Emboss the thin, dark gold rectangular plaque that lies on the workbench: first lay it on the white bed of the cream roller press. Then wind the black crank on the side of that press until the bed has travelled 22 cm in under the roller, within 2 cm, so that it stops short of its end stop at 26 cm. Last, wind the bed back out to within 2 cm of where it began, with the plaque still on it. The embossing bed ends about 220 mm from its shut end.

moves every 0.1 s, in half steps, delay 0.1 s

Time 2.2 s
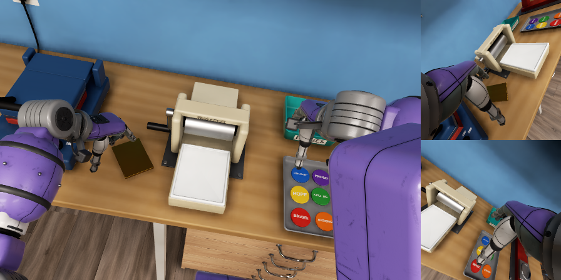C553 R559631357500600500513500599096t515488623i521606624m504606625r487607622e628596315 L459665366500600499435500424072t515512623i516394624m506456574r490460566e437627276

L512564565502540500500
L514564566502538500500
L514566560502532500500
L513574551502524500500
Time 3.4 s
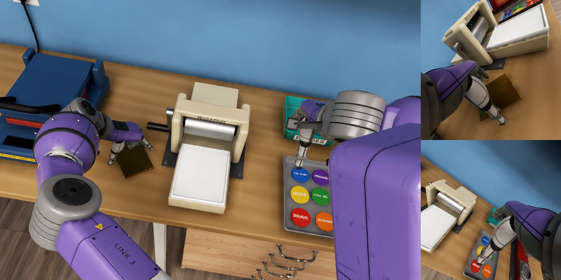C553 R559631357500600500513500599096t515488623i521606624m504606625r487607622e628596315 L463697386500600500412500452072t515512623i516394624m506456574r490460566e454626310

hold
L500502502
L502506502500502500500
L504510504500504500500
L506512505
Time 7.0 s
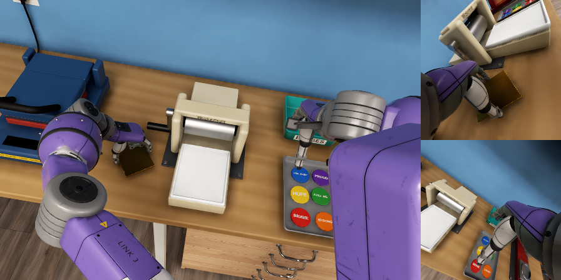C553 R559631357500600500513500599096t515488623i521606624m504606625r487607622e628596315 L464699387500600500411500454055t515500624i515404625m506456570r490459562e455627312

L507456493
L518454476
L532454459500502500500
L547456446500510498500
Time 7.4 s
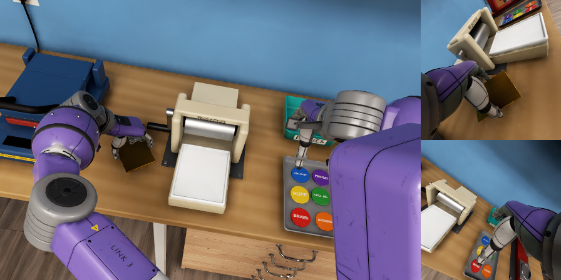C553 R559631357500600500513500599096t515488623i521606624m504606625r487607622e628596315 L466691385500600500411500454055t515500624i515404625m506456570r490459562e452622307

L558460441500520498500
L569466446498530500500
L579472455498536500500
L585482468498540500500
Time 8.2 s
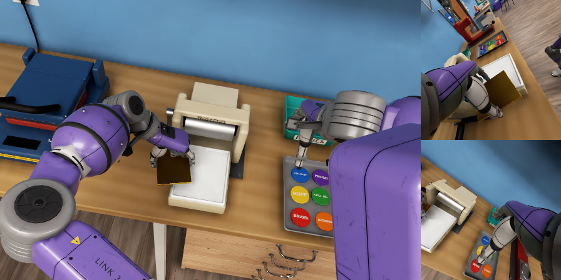C553 R559631357500600500513500599096t515488623i521606624m504606625r487607622e628596315 L496680370501600500400501492055t515500624i515404625m506456570r490459562e450615303

L573506497500528500500
L555516497500518500500
L538526500
L520528500500502498500
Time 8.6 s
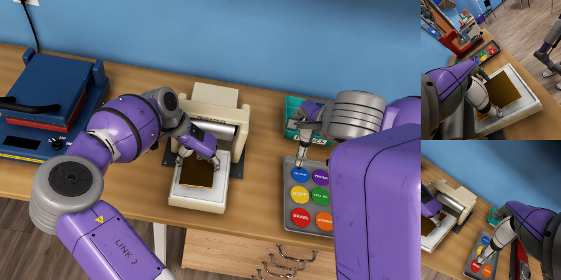C553 R559631357500600500513500599096t515488623i521606624m504606625r487607622e628596315 L511681369501600500401501512055t515500624i515404625m506456570r490459562e457614312

L508524499
hold
L500504500
hold
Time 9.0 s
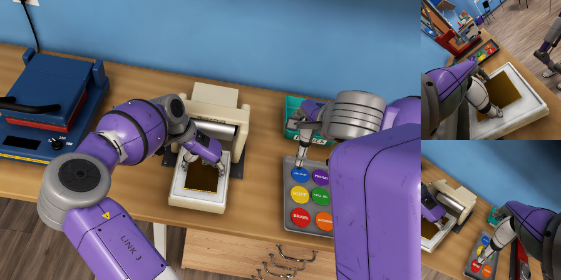C553 R559631357500600500513500599096t515488623i521606624m504606625r487607622e628596315 L514686369501600500401501514055t515500624i515404625m506456570r490459562e458616314

hold
Lt500495500i500504501
L500498500t500498500i500501500
L500496500t500501500i500499500
L500492500t500502500i500499500
L498480500t500502500i500498500
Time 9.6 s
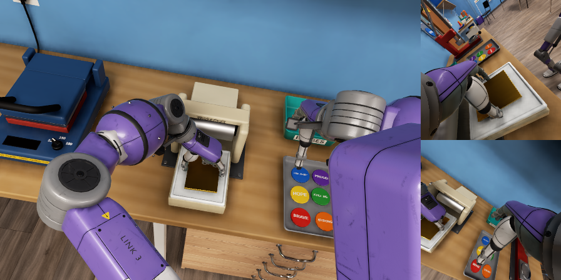C553 R559631357500600500513500599096t515488623i521606624m504606625r487607622e628596315 L514685369501600500401501513056t515501624i515403625m506456570r490459562e458616314

L496470502500496500500t500496500i500505500m500500505r500501504
L484470502498486500500t500489500i500511500
L469474505496476498500t500487500i500514500m500500504
L453484508496468498500t500487500i500513500
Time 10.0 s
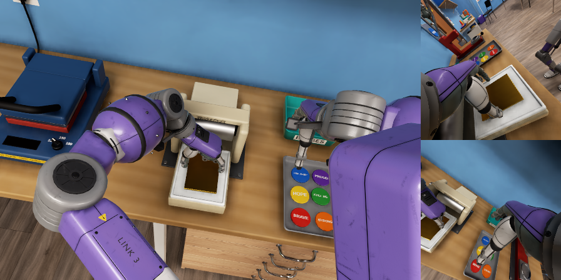C553 R559631357500600500513500599096t515488623i521606624m504606625r487607622e628596315 L513680369501600500400501509051t515498624i515408625m506456573r490460565e457614312

L443492511496462498500t500488500i500513500
L439498512496460498500t500489500i500512500
L439500512496460498500t500499500i500502500
L439500512496460498500t501493499i501508499m500500498r500500499
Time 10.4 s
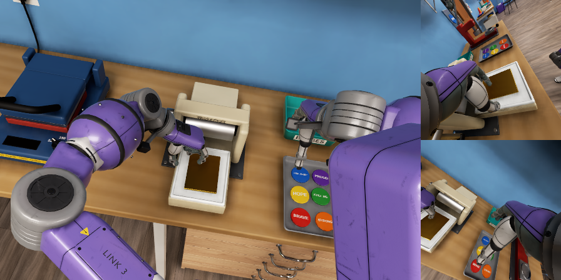C553 R559631357500600500513500599096t515488623i521606624m504606625r487607622e628596315 L502678371504600497401503484027t515483624i515424625m506456574r490460566e451614305

L439498510496460498500t500499500i500503500m501500500r500500501
L437498510496462498500t500497500m501500500
L439498512496462498500t500499500i500501500m500500501r500500501
L438500518496460498500t501491499i501509499m499500498r500500498
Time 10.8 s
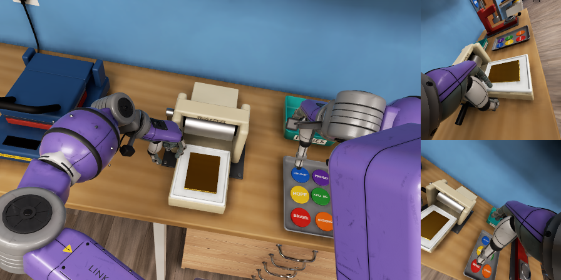C553 R559631357500600500513500599096t515488623i521606624m504606625r487607622e628596315 L489678373507600496410505457022t515479624i515429625m507456574r490460566e446616298

L441500525496460498500t500499500i500501500m499500500r500500499
L449502533496460498500t500494499i500506499m500500499r500500499
L456502542496460500500t499503501i499495501m500500501r500500501
L471504551496462500500m500500501
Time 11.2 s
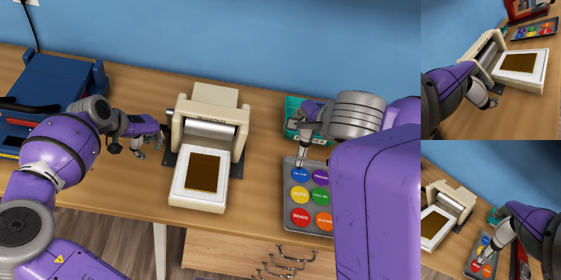C553 R559631357500600500513500599096t515488623i521606624m504606625r487607622e628596315 L477678378510599496426505432015t516475624i516433625m506457573r490460565e444617294

L484506559496460498500
L500508562496460498500t500502500
L508508559496460498500
L514506560498460498500
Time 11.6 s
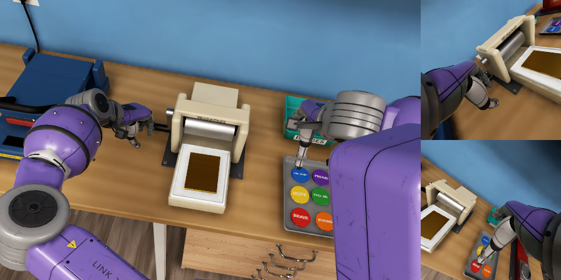C553 R559631357500600500513500599096t515488623i521606624m504606625r487607622e628596315 L473679389513599495448503414019t515477624i515429626m506457574r490460566e448615301

L516508560498460498500
L519514558496460500500
L519526550496464500500
L519544536498476500500
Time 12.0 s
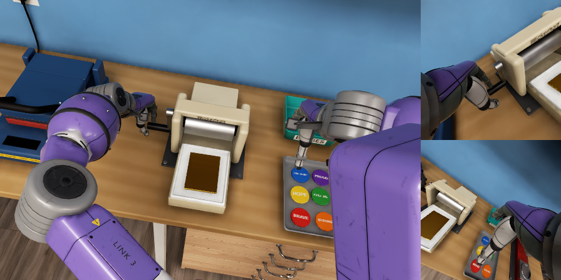C553 R559631357500600500513500599096t515488623i521606624m504606625r487607622e628596315 L476681402516599497475501403020t515478624i515429626m506457574r490460566e456612310

L514556519500488500500t500497500i500503500
L511554509t500495500i500505500
L508540503i500506500
L506522501t500496500i500506500
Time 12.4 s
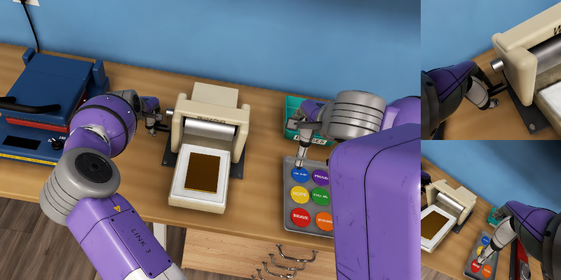C553 R559631357500600500513500599096t515488623i521606624m504606625r487607622e628596315 L479690407517598498486500401017t515476624i515431626m506457574r490460566e461615316

L502510498t500496500i500506500
L502504500i500506500
Lt500496500i501506500
L500506498t500496500i501506500
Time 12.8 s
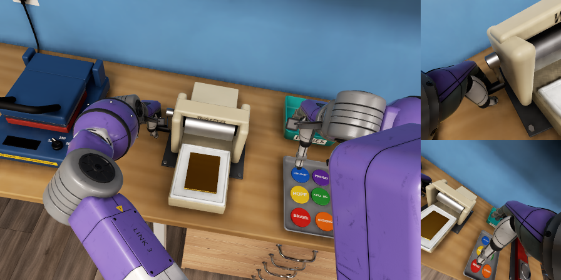C553 R559631357500600500513500599096t515488623i521606624m504606625r487607622e628596315 L480693407517599498486500401008t515471624i515438626m506457574r490460566e461617316

L500508498t500496500i500501499
L500508498t500496500
L500510498t500496500
Lt500496500
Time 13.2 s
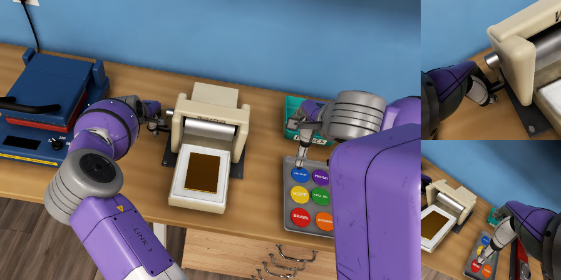C553 R559631357500600500513500599096t515488623i521606624m504606625r487607622e628596315 L480694407517599498486501401003t515466624i516440625m506457572r490460566e461617317

L500512496t500496500i500499500
Lt500496500
Lt500497498i500503499
Lt500490496i501509497m500500499r500499498
Lt501485494i502515495m500500497r500500497
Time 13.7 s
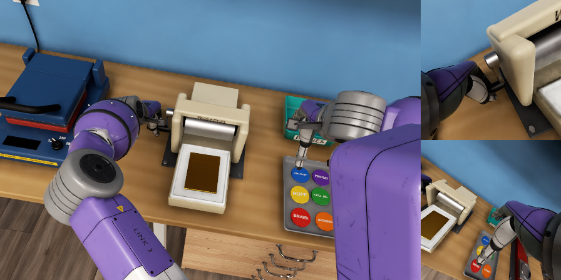C553 R559631357500600500513500599096t515488623i521606624m504606625r487607622e628596315 L480694407517599499486501401000t515463625i516440625m506456572r490460566e461617317

L502510502t501485494m500500497
L504504524m500500497r500500497
L507496551t502485495m500500497r500500497
L511476573i502509497m500500497
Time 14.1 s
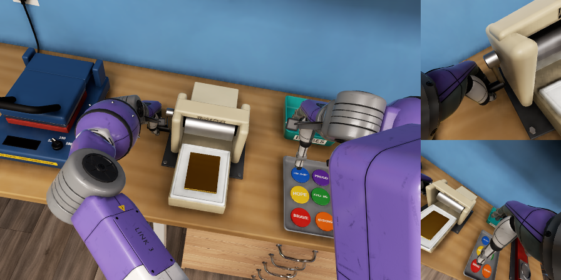C553 R559631357500600500513500599096t515488623i521606624m504606625r487607622e628596315 L480694409517599498486500401000t515461623i516446624m506455567r490460563e463618318

L513454578t502487496i501506498m500500498r500500497
L512430563t502486495i501506498
L508412547i501506497r500499497
L504402520t502486494i501508497
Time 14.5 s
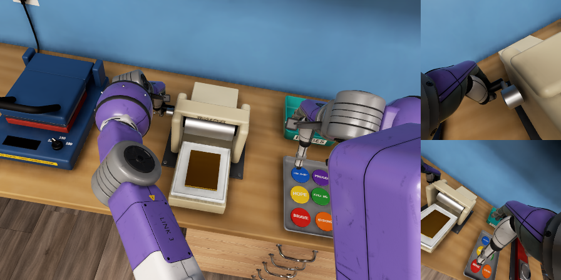C553 R559631357500600500513500599096t515488623i521606624m504606625r487607622e628596315 L482687423517599498486500401000t515460623i517447623m506455562r490460559e477625328

L501396494t502487495r500499498
L495400467e434422456
L489412445r499499499e416420438
L487432424
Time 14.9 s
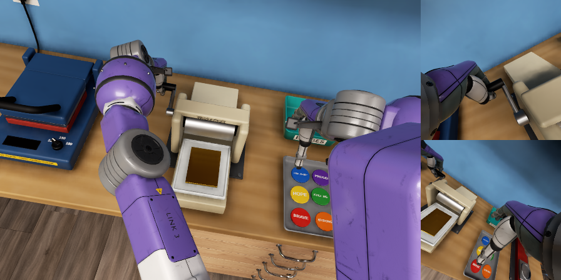C553 R559631357500600500513500599096t515488623i521606624m504606625r487607622e628596315 L482667423517599498486500401000t515459623i516445624m506455562r490458557e477616327

L485456406r500499499
L484480398
L482510394
L485540402
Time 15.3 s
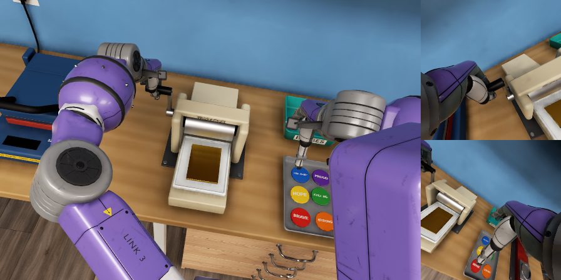C553 R559631357500600500513500599096t515488623i521606624m504606625r487607622e628596315 L480657406516599499487501401000t515459623i516445624m506455562r490457556e458604309

L488566416
L492584441
L495600467
L501608494
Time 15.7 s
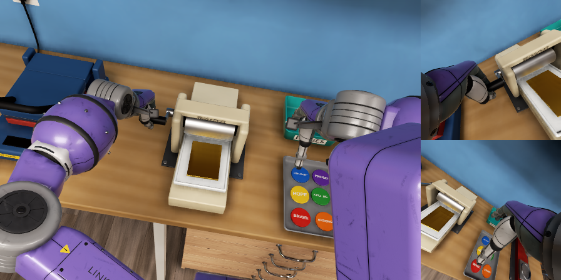C553 R559631357500600500513500599096t515488623i521606624m504606625r487607622e628596315 L477669390517599499486502401000t515458623i516444624m506455562r490457556e447608295

L504606524
L507594553
L509574577
L511550593t503488495m500500502
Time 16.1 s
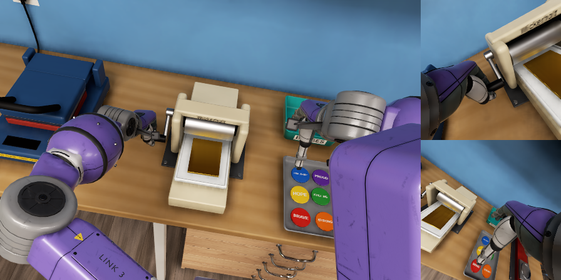C553 R559631357500600500513500599096t515488623i521606624m504606625r487607622e628596315 L478689393517599498486500401000t515459623i517447623m506455561r490457556e450614303

L514520608t503487495i501507497
L516488602i501506497
L515458594
L513438574i501506498
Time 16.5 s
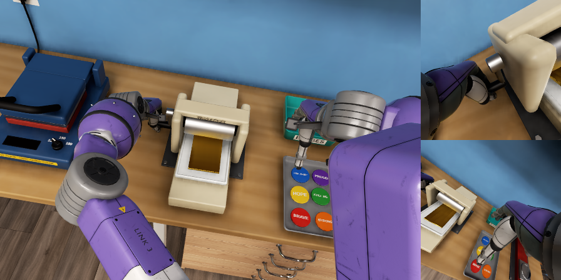C553 R559631357500600500513500599096t515488623i521606624m504606625r487607622e628596315 L480694413517599497486500401000t516460623i517448623m506455562r490457556e465624321

L511420555t502486495
L507406537
L501396510t502487495i501508497
L498392484
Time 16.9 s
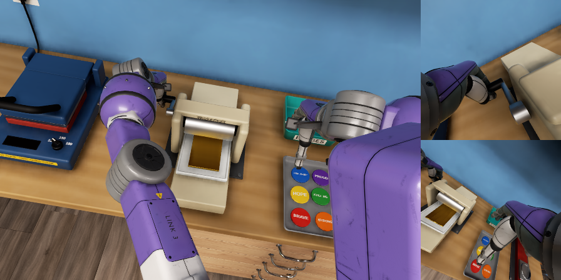C553 R559631357500600500513500599096t515488623i521606624m504606625r487607622e628596315 L482680425517598498486500401000t516459623i517446623m506455562r490457556e482626331

L492402457t503487495
L488420437
L486442416
L483464402
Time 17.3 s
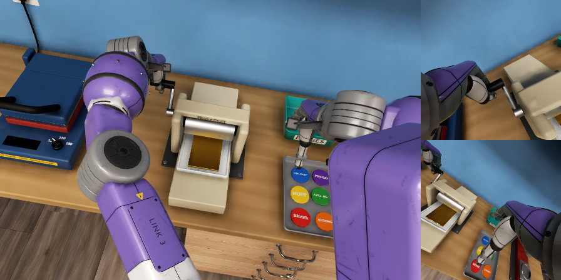C553 R559631357500600500513500599096t515488623i521606624m504606625r487607622e628596315 L482661419517599498486501401000t516460623i517446623m506455562r490457556e470611322

L482492392
L482520396
L487550408
L489578423t501491496i502512496
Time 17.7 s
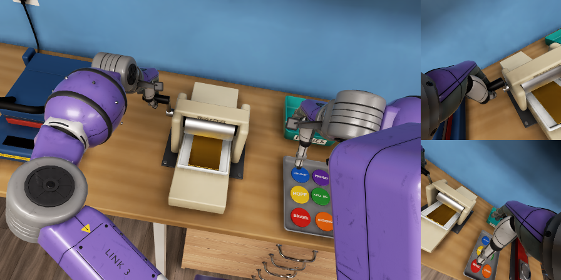C553 R559631357500600500513500599096t515488623i521606624m504606625r487607622e628596315 L479659399517599499486502401000t517457623i516443624m506455562r490457556e452606303

L493596451
L496606478
L500598502
L502576518t502488495
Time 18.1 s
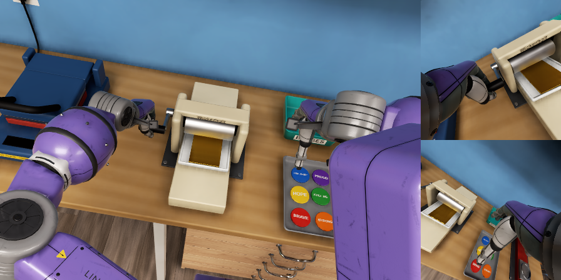C553 R559631357500600500513500599096t515488623i521606624m504606625r487607622e628596315 L477676389517599499486501401000t516459623i517446623m506455561r490457556e446613295

L502546518t502487495
L501522508
hold
hold
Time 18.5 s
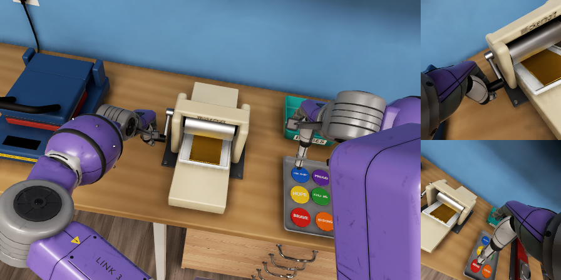C553 R559631357500600500513500599096t515488623i521606624m504606625r487607622e628596315 L478686391517599498486501401000t516460623i517447623m507455561r490457556e448614300

L502522516
L504542539
L509548569i501507497
L512536589
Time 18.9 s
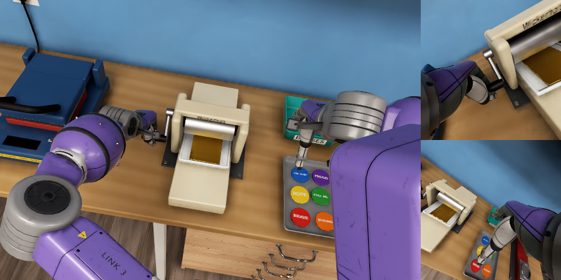C553 R559630357500600500513500599096t515488623i521606624m504606625r487607622e628596315 L478690395517599498486500401000t517460623i517447623m507455561r490457556e451616305

L514510604
L516482602t501486495
L516454590
L511434573
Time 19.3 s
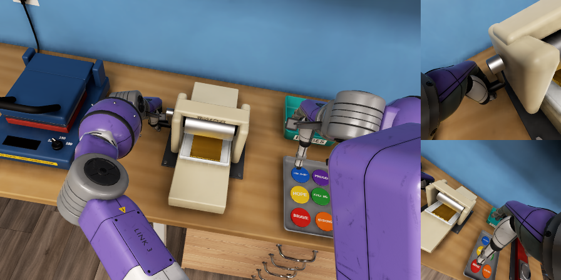C553 R559631357500600500513500599096t515488623i521606624m504606625r487607622e628596315 L481694414517599497486500401000t516460623i517447623m506455562r490457556e466625321

L509414553
L507400533
L501394506
L496396480
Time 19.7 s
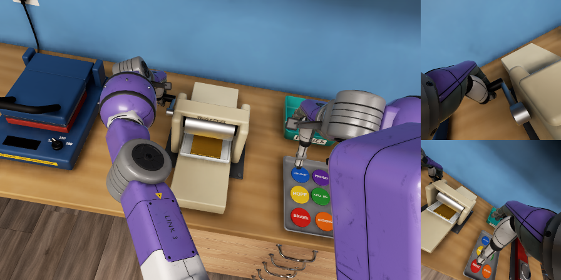C553 R559631357500600500513500599096t515488623i521606624m504606625r487607622e628596315 L482679426517598498486500401000t516459623i517446623m506455562r490457556e482626330

L488408453
L487420430
L484444412
L482468396
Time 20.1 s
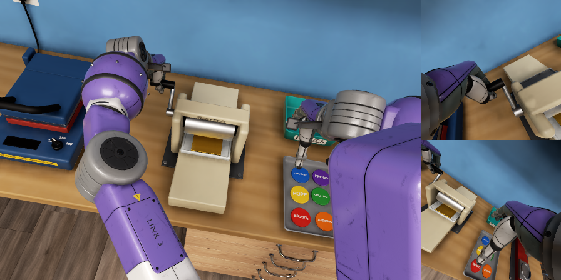C553 R559631357500600500513500599096t515488623i521606624m504606625r487607622e628596315 L481661418517599498486501401000t516459623i517446623m506455562r490457556e469611321

L482500394
L484530398
L486558412i502511496
L491580431
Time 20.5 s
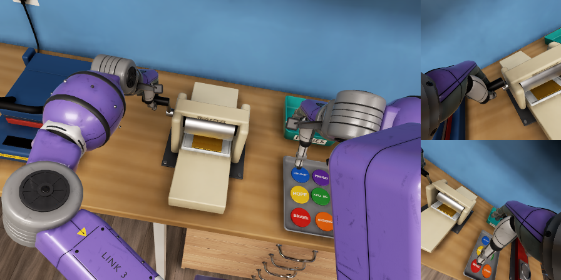C553 R559631357500600500513500599096t515488623i521606624m504606625r487607622e628596315 L479660398517599499486501401000t516458623i516444624m506455562r490457556e451607302

L494598457
L498608484
L503606514
L506598543
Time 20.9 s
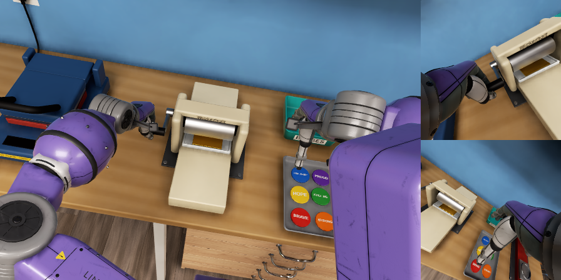C553 R559631357500600500513500599096t515488623i521606624m504606625r487607622e628596315 L477677389517599499486501401000t516458623i517445623m506455561r490457556e445614295

L509580569
L512558589t503486494i501507497
L514526602t503487495i501507498
L516496606
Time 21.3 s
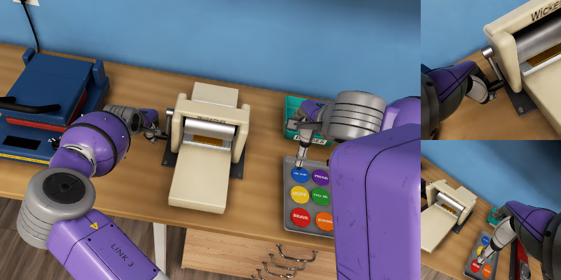C553 R559631357500600500513500599096t515488623i521606624m504606625r487607622e628596315 L479694401517599497486500401000t516460623i517448623m507455561r490457556e455619310

L515466596t502486495
L512442582
L510424565
L506408541i501508497
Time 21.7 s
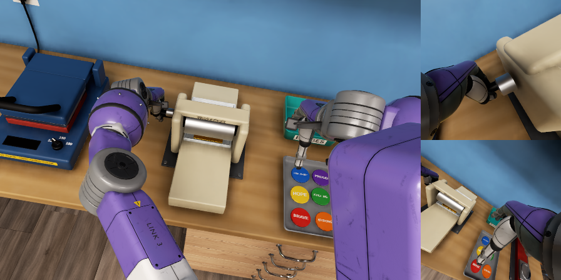C553 R559631357500600500513500599096t515488623i521606624m504606625r487607622e628596315 L481690420517598498486500401000t516460623i517446624m506455562r490457556e472627326

L504394518
L497394492t502486494
L493402467
L488416441
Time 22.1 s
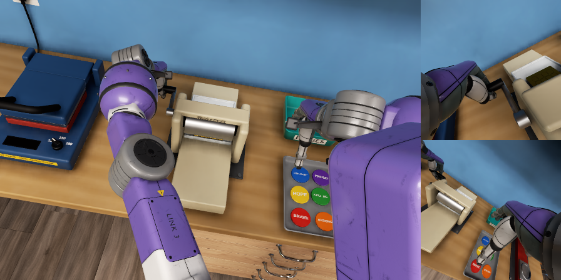C553 R559631357500600500513500599096t515488623i521606624m504606625r487607622e628596315 L483671425517599498486500401000t516459623i517446624m506455562r490457556e480621329

L486432418
L483458402t502487495
L482484394
L482516394i502510496
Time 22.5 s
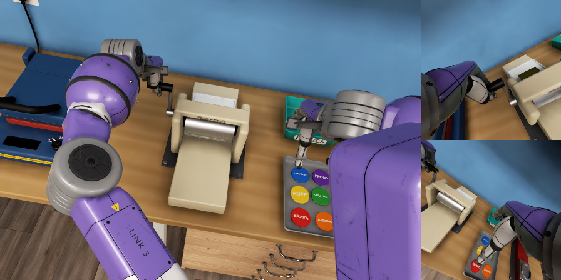C553 R559631357500600500513500599096t515488623i521606624m504606625r487607622e628596315 L480658411516599499486501401000t516459623i516445624m506455562r490457556e461608313

L485542408
L490556433
L494556455
L498536476
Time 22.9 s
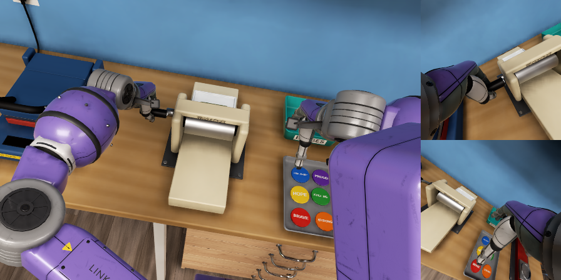C553 R559631357500600500513500599096t515488623i521606624m504606625r487607622e628596315 L478664393517599499486501401000t516458623i517445624m506455562r490457556e447610297

hold
L500506496
hold
L500500498
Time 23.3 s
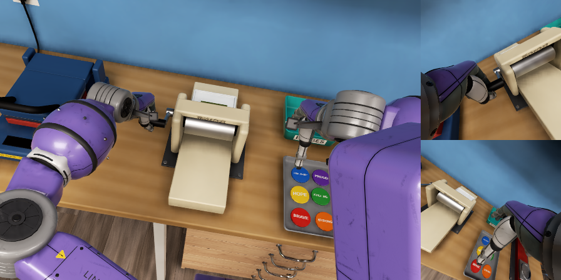C553 R559631357500600500513500599096t515488623i521606624m504606625r487607622e628596315 L477668390517599499486501401000t516458623i517445624m506455561r490457556e446612295

L501480508
L504456524
L507440553
L513438580
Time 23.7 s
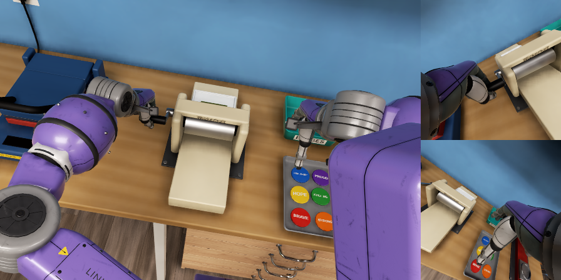C553 R559631357500600500513500599096t515488623i521606624m504606625r487607622e628596315 L478665392517599497486500401000t517459623i517445624m506455563r490457556e447610297

L515460598
L516488604
L517520600
L516544590
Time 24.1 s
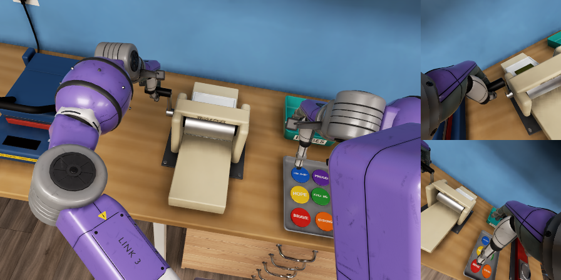C553 R559631357500600500513500599096t515488623i521606624m504606625r487607622e628596315 L480657410517598497486499401000t517459623i517446624m506455563r490457556e461607314

L509566569
L507580551
L504594526502498500500
L498606500
